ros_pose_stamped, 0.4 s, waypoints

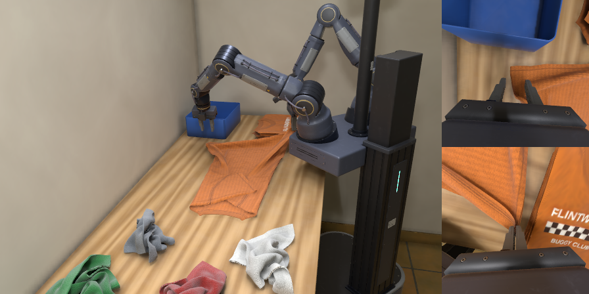R 334 14 92, 0 0 -100, 87 -50 0, 3. L 590 341 97, 17 -20 -97, -76 -65 0, 41. Base. Camera -960 1239 809, 77 -48 -41, -55 -83 -5
right_pose: {position: {x: 0.3340, y: 0.0143, z: 0.0920}, orientation: {x: -0.866, y: -0.501, z: 0.000, w: 0.001}}
right_gripper: {position: 0.0027}
left_pose: {position: {x: 0.5899, y: 0.3409, z: 0.0966}, orientation: {x: 0.900, y: -0.416, z: 0.118, w: 0.055}}
left_gripper: {position: 0.0406}
base: {forward: 0.0000, left: 0.0000, turn_left: 0.000}

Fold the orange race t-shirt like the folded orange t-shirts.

right_pose: {position: {x: 0.3340, y: 0.0142, z: 0.0920}, orientation: {x: -0.865, y: -0.501, z: 0.000, w: 0.001}}
right_gripper: {position: 0.0000}
left_pose: {position: {x: 0.5917, y: 0.3364, z: 0.0797}, orientation: {x: 0.898, y: -0.415, z: 0.134, w: 0.062}}
left_gripper: {position: 0.0376}
base: {forward: 0.0002, left: 0.0000, turn_left: 0.000}
